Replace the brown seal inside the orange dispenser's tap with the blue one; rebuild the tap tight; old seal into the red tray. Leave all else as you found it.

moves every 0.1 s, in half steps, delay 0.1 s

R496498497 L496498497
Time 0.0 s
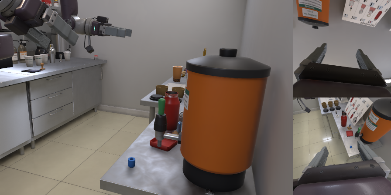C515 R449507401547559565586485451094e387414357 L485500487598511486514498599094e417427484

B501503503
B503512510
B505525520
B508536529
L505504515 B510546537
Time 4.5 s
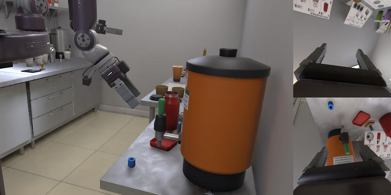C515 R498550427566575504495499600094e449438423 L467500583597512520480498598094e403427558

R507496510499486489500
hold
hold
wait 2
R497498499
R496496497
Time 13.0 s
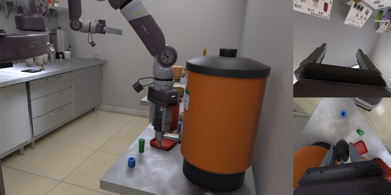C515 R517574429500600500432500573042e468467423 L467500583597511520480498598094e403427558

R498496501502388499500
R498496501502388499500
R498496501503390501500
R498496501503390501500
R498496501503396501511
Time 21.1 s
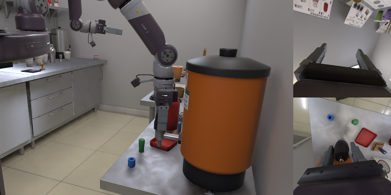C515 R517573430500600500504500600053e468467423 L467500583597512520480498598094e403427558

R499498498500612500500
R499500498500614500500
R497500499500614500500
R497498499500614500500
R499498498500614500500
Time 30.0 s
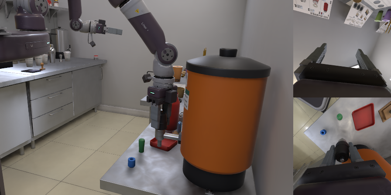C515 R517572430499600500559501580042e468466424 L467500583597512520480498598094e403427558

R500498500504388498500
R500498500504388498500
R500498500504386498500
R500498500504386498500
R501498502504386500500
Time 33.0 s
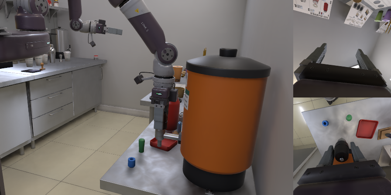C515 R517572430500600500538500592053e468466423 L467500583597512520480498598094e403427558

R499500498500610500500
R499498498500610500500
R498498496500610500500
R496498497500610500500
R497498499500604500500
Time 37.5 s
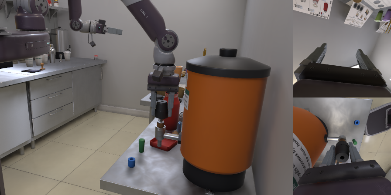C515 R517562430501600500402501518042e466458423 L467500583597511520480498598094e403427558

R499470498501608502500
R498472496498606501500
R497476495498606501500
R496478491500598500500
R492484477500566500500
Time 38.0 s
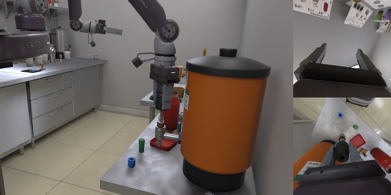C515 R517555429500600500461500592042e464453423 L467500583597511520480498598094e403427558

R485492458501532502500
R478504433501518502500
R474518417500518500500
R477546427500516500500
R482576447500512500500
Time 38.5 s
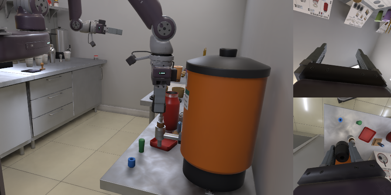C515 R513555417500600501498499600042e463449415 L467500583597511520480498598094e403427558

R488596466499508498500e524566480 Le501500497
R492604477499506498500
R494604483499504498500
R493602486499502498500
R493600490499502498500
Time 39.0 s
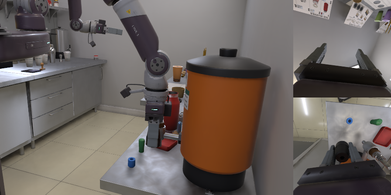C515 R510579407499600501506499600042e468467409 L467500583597512520480498598094e403427558

R496594495
R499572498
R500552500
R500532500
R498520501
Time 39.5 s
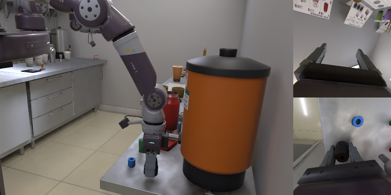C515 R510601406499600501507499600042e468488409 L467500583597512520480498598094e403427558

R498510501
hold
hold
hold
R499498498
hold
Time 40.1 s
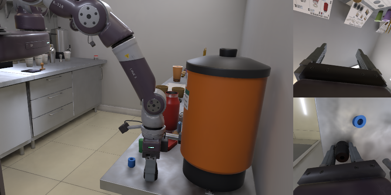C515 R510603406500600500507500600042e468491409 L466500583597511520480498598094e403427558

hold
hold
R497500499500500500516
hold
hold
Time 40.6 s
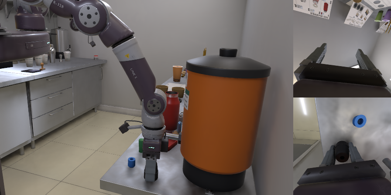C515 R510603406500600500507500600056e468491409 L467500583597512520480498598094e403427558

hold
hold
R498484501
R498466501
R498444501
R496426500
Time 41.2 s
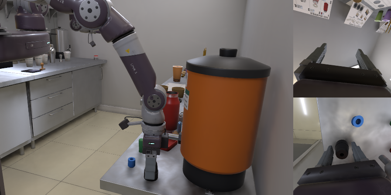C515 R510599406500600500507500600058e468487409 L467500583597511520480498598094e403427558

R496424506501498493500
R496436515499496483500
R493450523499494474500
R491456528499492470500
R492458530500492467500e465452519 Le503500501
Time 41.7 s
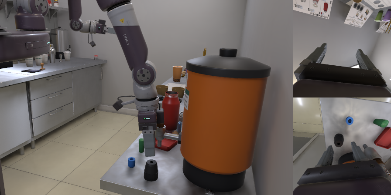C515 R509583410515599500503500600058e467467411 L467500583597511520480498598094e403427558

R492458530501492469500
R491462528502492471500
R492464526502492471500
R492466526503494472500
R491470518500496476500
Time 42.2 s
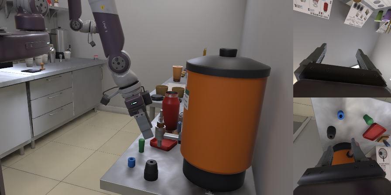C515 R507572418542591502496500600058e456457416 L466500583597511520480498598094e403427558

R493474519501494479500
R493476523504492480500
R495474522503494479500
R499468522503494472500
R505466524504494471500
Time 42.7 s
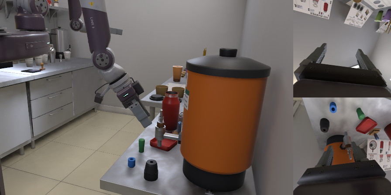C515 R506565424559580505491500600058e451453419 L467500583597512520480498598094e403427558

R515472524503494479500
R532482521502494486500
R544494515
R548500508501500497478
R545502506
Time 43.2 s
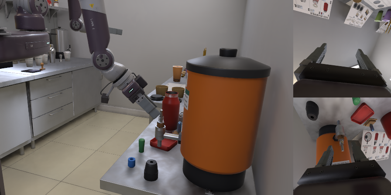C515 R514561430570571510487500599057e450454421 L467500583597512520480498598094e403427558

R532502503
hold
R501498497
hold
hold
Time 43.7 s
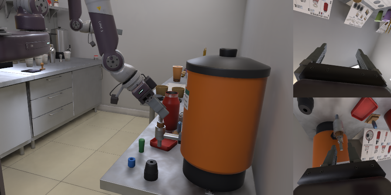C515 R520561430570571509487500599036e452457422 L467500583597512520480498598094e403427558

R499498498
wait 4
R497498499500500500464
hold
hold
hold
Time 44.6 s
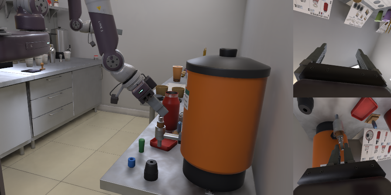C515 R520561430570570509487500599007e452456422 L467500583597512520480498598094e403427558

hold
hold
R499482498
R494466496
R479462488
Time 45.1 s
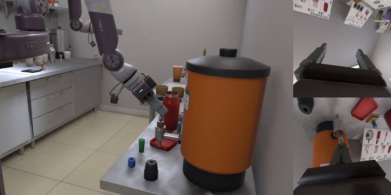C515 R520560430570571509487500599007e452455422 L467500583597512520480498598094e403427558

R455476479500502500500
R432498468500506500500
R418522461500508500500
R425554467500506500500
R442582474500504500500
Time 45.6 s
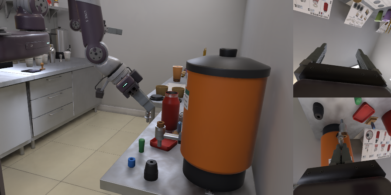C515 R507557425570571507490500600007e447450419 L466500583597511520480498598094e403427558

R460596481500504500500
R472592487
R483574492
R489552496
R495526498
